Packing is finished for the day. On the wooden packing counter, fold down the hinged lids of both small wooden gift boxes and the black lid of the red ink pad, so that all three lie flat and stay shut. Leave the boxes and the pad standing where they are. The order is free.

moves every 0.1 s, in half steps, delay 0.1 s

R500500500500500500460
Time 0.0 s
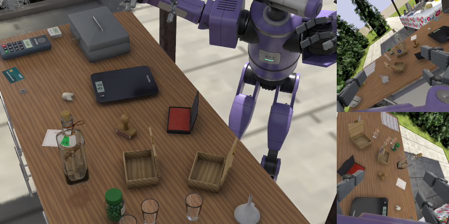C541 R483703599481566427409459487128e471727693 L611709571412528461472536589128e734728627

R500504492499500498460
R500512479501500496460
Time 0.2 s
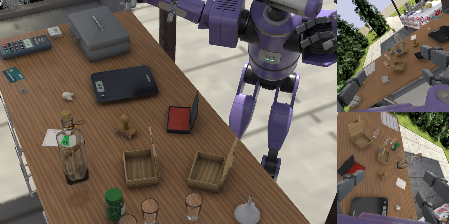C541 R483703599481566427409460487128e471727693 L611709572412528461472536589128e734728627

R501524458502500493500
R501534437501500491460
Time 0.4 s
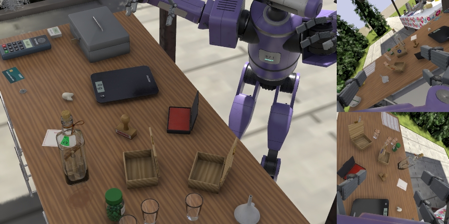C541 R484706594483567428408462487105e472726692 L611709572412528461472536589128e734728627

R501542424501498489460
R501546416500498487460
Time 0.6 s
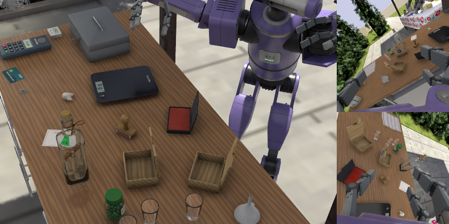C541 R484710586486568428407466486082e472724691 L611709571412528461472536589128e734728627

R500550412502500485460
R502550411502500485473
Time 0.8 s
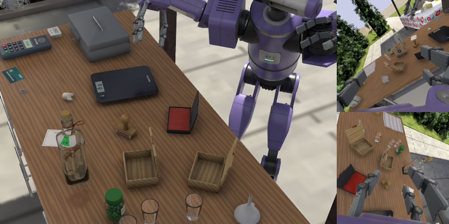C541 R484716576490570429405472486046e473720688 L611709572412528461472536589128e734728627

R502548411500498485500
R502548411500498485500
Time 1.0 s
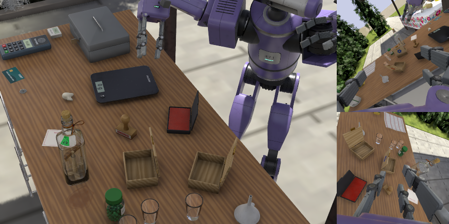C541 R484721566494571429404477485039e475716684 L611709571412528461472536589128e734728627

R502550411500500485500
R502550411500500485500
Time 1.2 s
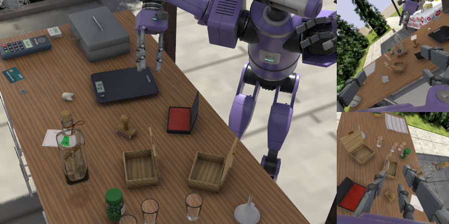C541 R484727556498571430403483485038e477712679 L611709572412528461472536589128e734728627

R500548412502500487500e518474436
R499548410502500487500
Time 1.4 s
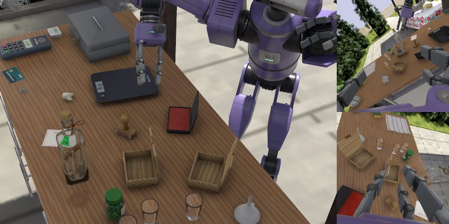C541 R484732547502572431402488485039e479708671 L611709572412528461472536589128e734728627

R501550410500498485500
R501548410500498485500
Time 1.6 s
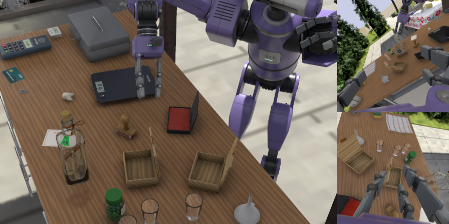C541 R484738537507572431402494484038e481706662 L611709571412528461472536589128e734728627

R500544414500500487500
R502542420500500487500
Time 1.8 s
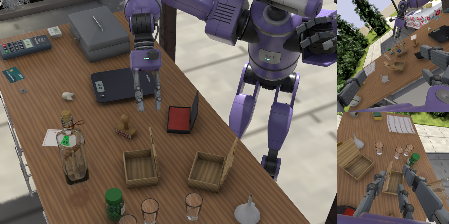C541 R484743527511573432401499483038e484706653 L611709571413528461472536589128e734728627

R503534436499500490500
R500524454498500494500
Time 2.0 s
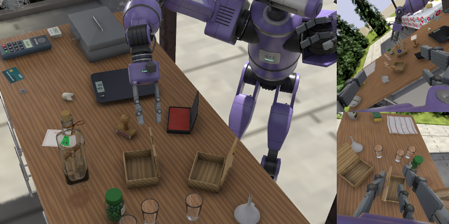C541 R485747520514572433401504483039e487708645 L611709571412528461472536589128e734728627

R500510475499500496500
hold
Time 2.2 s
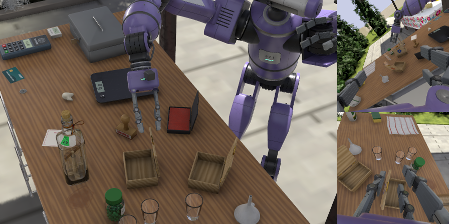C541 R485749516516572432402505483038e488709642 L611709571412528461472536589128e734728627

R500500500
hold
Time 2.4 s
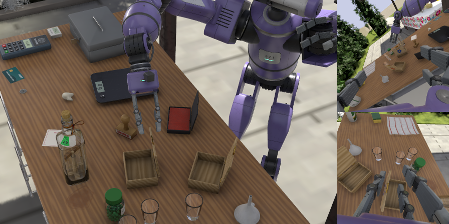C541 R485749516516572432402505483038e488709641 L611709572412528461472536589128e734728627

hold
R500510500498500501500
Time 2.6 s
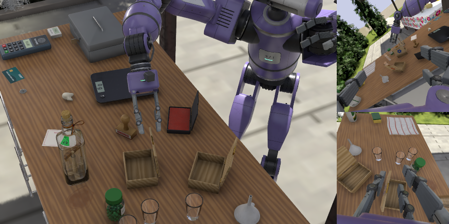C541 R485749516516572432402505483038e488709642 L611709571412528461472536589128e734728627

R500526500494500500500
R499538503493502498500
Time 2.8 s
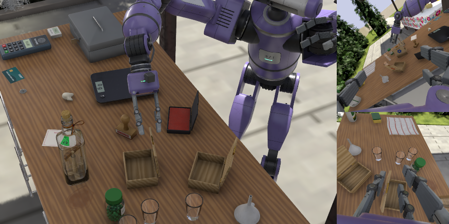C541 R485751516515570431402505483038e487710643 L611709571412528461472536589128e734728627

R499540503493502498500
R503542501e486520509
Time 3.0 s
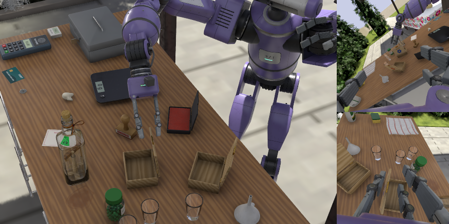C541 R485756516515568429401505484038e485711644 L611709572412528461472536589128e734728627

R504546501
R498538501
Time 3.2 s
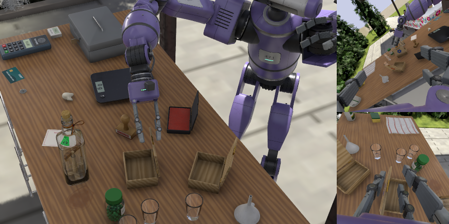C541 R485761517515568428401505484038e484714645 L611709572412528461472536589128e734728626

R489520499
R476512497501500496500
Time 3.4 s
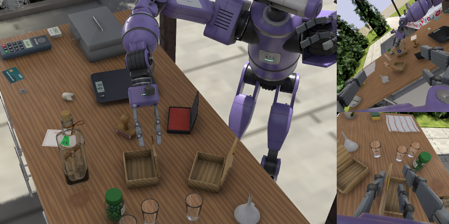C541 R484764517515568428401505484038e483715645 L611709571412528461472536589128e734728626

R462510493501500491500
R455520491501500491500
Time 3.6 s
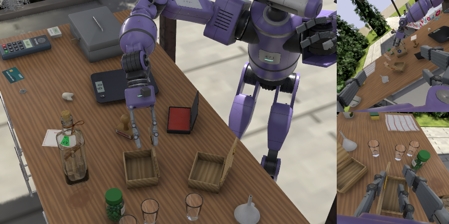C541 R480765516518568429402509484038e483717643 L611709572412528461472536589128e734728626

R453532492501500491500
R458538494500500494500
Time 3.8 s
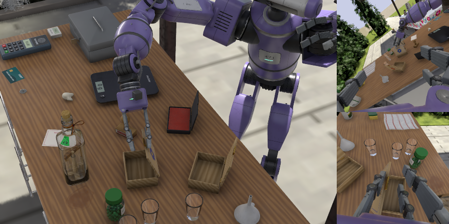C541 R475768515520568429402512484038e483720640 L611709571412528461472536589128e734728626

R467538494499500496500
R475534495
